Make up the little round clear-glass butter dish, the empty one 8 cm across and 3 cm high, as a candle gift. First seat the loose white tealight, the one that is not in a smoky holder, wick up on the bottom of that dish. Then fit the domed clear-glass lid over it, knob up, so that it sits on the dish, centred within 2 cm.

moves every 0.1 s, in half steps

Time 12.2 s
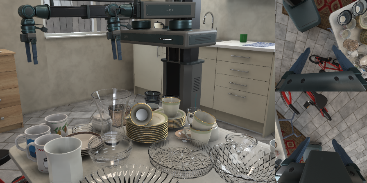C516 R363552574499600500434499576080e386489590 L472551590509599494537491407080e491489603

R503492500 L503500500500500500468
L500500490498502501500
L493500472498508504500
L485500447495514507500
L479500421490522510500
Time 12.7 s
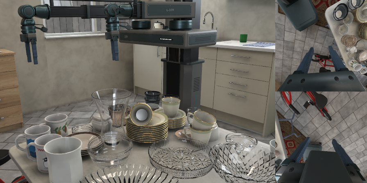C516 R363552574499600500434500576080e386489590 L470551584506599491532490406053e491489599

L480496397485530513500
L483492379477536513500
L493486371470540511500
L504480370465542508500
L518472371461542503500
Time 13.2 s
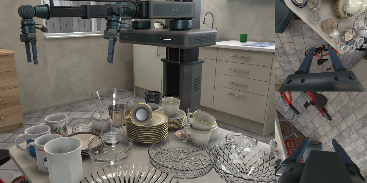C516 R363552574500600500434500576080e386489590 L466547548488594468496467406048e495489584

L531466374457540499500
L543462379457540492500
L554460386456538484500
L564460393457536479500
L575460399460534473500
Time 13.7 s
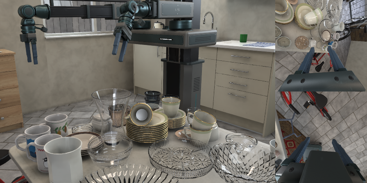C516 R363552574500600500434500576080e386489590 L479537516482578440459438433048e508489573

L589464406465530467500
L597470413468528461500
L603476420474526456500
L609482428479524452500
L614488437485522453500
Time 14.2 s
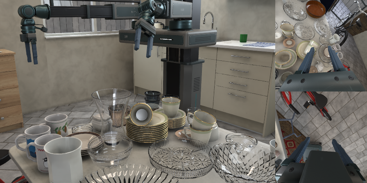C516 R363552574500600500434500576080e386489591 L503530495491567426425447461048e524489563

L620492445489522452500
L624496452495522450500
L624502462498520450500
L613502474500518456500
L595502484501516463500
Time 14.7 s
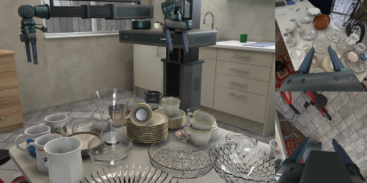C516 R363552574500600500434500576080e386489591 L538529483506564424402488483048e541489555

L570502491501512473500
L546504496500506482500
L526504500500504490500
hold
L506506501
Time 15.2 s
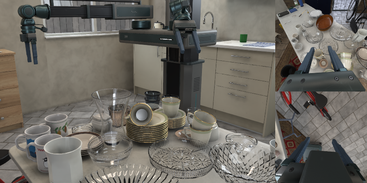C516 R363552574499600500434500576080e386489591 L546528482509564423401500488048e547489554

L504506499
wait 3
R503498500 L504512499
R503508500e483516498 L504522499e485516497
R503518500e482526497 L503532500e485526497
R502526499e482534497 L503540500e483534498
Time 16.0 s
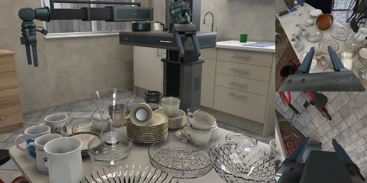C516 R363556574499600500434499576080e386492591 L546532482509564423401500488048e547492554

R502534499e482538497 L504548499e483538496
R504544499e483542498 L504556499e484542493
R504550499e483544498 L504564499500500500500e484544490
R503548500e483542498 L504560499e484542493
R503548500e483542498 L503556500e486542496
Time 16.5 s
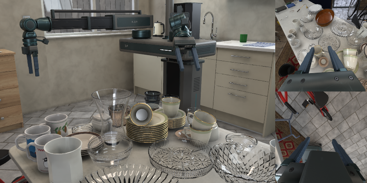C516 R363569574499600500434499576080e386504590 L546545482509565425401500488048e547504553

R503550500e483542498 L503556500e485542497
R502550499e483542498 L503556500e486542496
R502550499e483542498 L504556499e486542496
R503548500e483542498 L504554499e486542496
R503548500e483542498 L504554499e485542497
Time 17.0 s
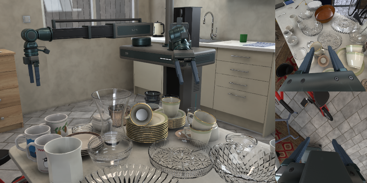C516 R363581574499600500434500576080e386517590 L546558482509565425401500488048e547517553

R503548500e483542498 L503554500e485542497
R503550500e483542498 L503558500e486542496
R503550500e483542498 L503556500e486542496
R502548499e485542497 L504554499e487542497
R502548499e485542497 L503554497e487542497
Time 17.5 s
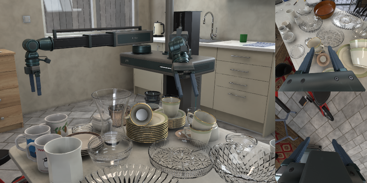C516 R363592574499600500434500576080e386529590 L546569482509565425401500488048e547529554

R503548500e485542497 L502554499e486542496
R503548500e486542499 L503554500e486542499
R502548499e485542497 L503556500e487542497
R502548499e485542497 L504556499e487542497
R503546500e486542499 L504552499e489542499
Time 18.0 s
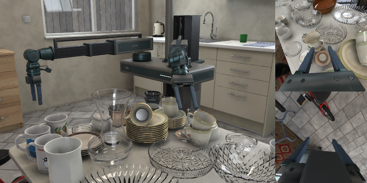C516 R363606574499600500434499576080e385542590 L546583482509565425401500488048e547542553

R503538500e486542499 L503544500e487542503
R503526500e486532499 L503534500e487532503
R502510499e486516499 L503522500e487516500
hold
hold
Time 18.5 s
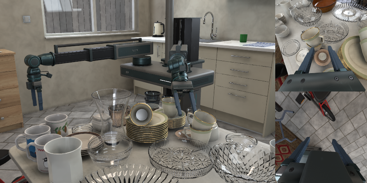C516 R363612574499600500434500576080e385549590 L546588482509564423401500488048e547549554

L503514500506502501500
L504524502513504500500
R503492500 L504538502520504499500
L503546503527504501500
L503550503529504504500
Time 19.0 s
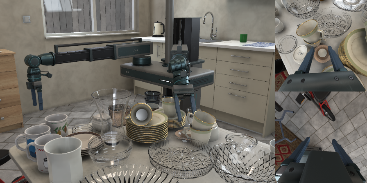C516 R364612574499600500434500576080e385549590 L546595483507576435400501491048e548549549

L503548503531504503500
L501544502531502503500
L503540500531500503500
L503536500530500501500
L503530500525500502500
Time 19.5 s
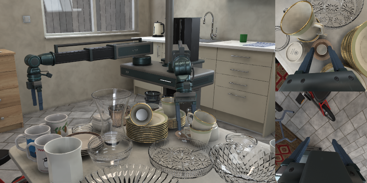C516 R364612574499600500434500576080e385549590 L546605483504591459400501493048e549549535

L503524500520500502500
L503520500517500502500
L503516500511500501500
L503512500507498499500
hold
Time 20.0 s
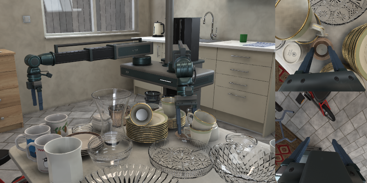C516 R364612574499600500434500576080e385549590 L546608484504595470400501492048e549549527

hold
hold
L503506500498502501488
hold
L502506499500500500500
hold
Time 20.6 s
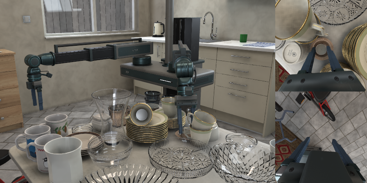C516 R364612574499600500434500576080e385549590 L546607484503595470400501493038e549549527

L503506500500500500495
hold
L503504500498498501500
L502502499491496502500
L502494499483496501500
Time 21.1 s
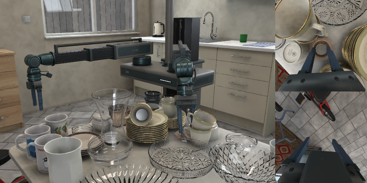C516 R364612574499600500434499576080e385549590 L546607484503595469400501492038e549549528

L503486500475498498500
L503478500469500497500
L502472499467500498500
L502470499469500497500
L502466499469500497500
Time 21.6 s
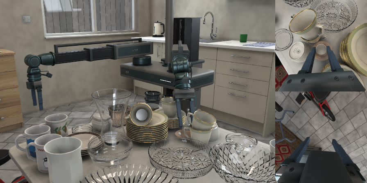C516 R364612574499600500434499576080e385549590 L546600484505584446400500490038e548549543

L502462499469500497500
L503460497469500497500
L503464497472500497500
L503476497480500498500
L503490497489500499500
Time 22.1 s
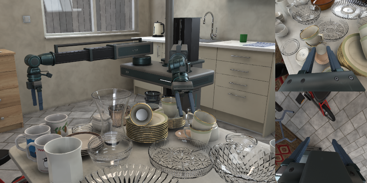C516 R364612574499600500434500576080e385549590 L546589483508565424400501490038e547549554

L503500497
hold
hold
L503506500
R501486502e486492499 L503498500e489492499
R501472502e486480499 L503486500e490480498
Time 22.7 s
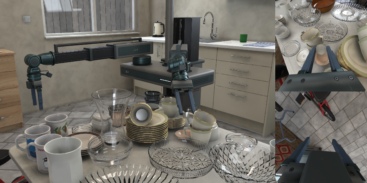C516 R363611574499600500434499576080e385548590 L546586483508563423400501490038e547548555

R502456499e486466499 L503470500e490466498
R502444499e485458497 L504458499e490458500
R503434500e486456499 L504448499e490456503
R503436500e486458499 L503452500e490458503
R503436500e486458499 L503456500e488458502
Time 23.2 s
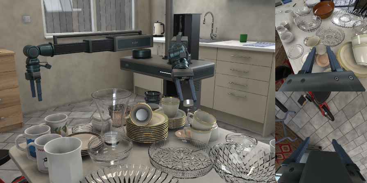C516 R363599574499600500434500576080e385537590 L546574483508562422400501490038e547537556

R502436499e485458497 L504458499e489458499
R502438499e485458497 L504458499e489458499
R503438500e486458499 L503458500e489458499
R503438500e486458499 L503458500e489458499
R503442500e485458497 L503462500e489458496
